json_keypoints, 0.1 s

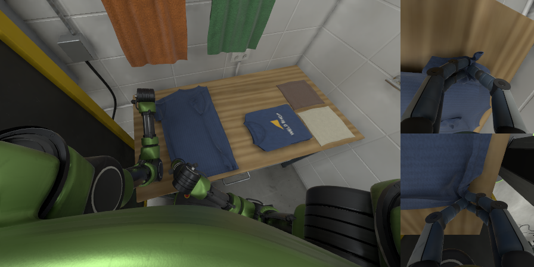R 208 138 849, -8 15 -98, -87 -49 0, 0, tips 0 -8 145, 12 5 146, -12 5 147. L 596 399 873, 14 17 -98, 83 52 21, 0, tips 0 9 145, 12 -6 146, -12 -8 146. Base. Head 8 62. Camera 96 10 1550, 46 6 -88, 14 -99 0
{"right": {"points": [218.3, 119.1, 967.6, 217.1, 142.5, 849.5, 199.7, 132.7, 849.4], "thumb": [0.0, -7.9, 145.4], "index": [11.5, 5.3, 146.0], "middle": [-11.5, 4.9, 146.6]}, "left": {"points": [579.0, 379.0, 989.9, 603.8, 404.3, 874.8, 587.3, 393.8, 870.6], "thumb": [0.0, 9.0, 144.7], "index": [11.5, -6.1, 146.4], "middle": [-11.5, -7.6, 145.5]}, "base": [0.0, 0.0, 0.000], "head": [0.140, 1.081]}

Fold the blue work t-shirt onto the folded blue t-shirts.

{"right": {"points": [223.7, 106.4, 973.1, 220.1, 134.7, 856.1, 202.5, 125.1, 856.1], "thumb": [0.0, 24.5, 123.7], "index": [11.5, -18.8, 132.3], "middle": [-11.5, -20.2, 131.6]}, "left": {"points": [576.6, 346.9, 1004.7, 611.8, 383.0, 895.3, 595.3, 373.8, 888.8], "thumb": [0.0, -22.0, 124.3], "index": [11.5, 18.6, 132.3], "middle": [-11.5, 15.5, 132.8]}}
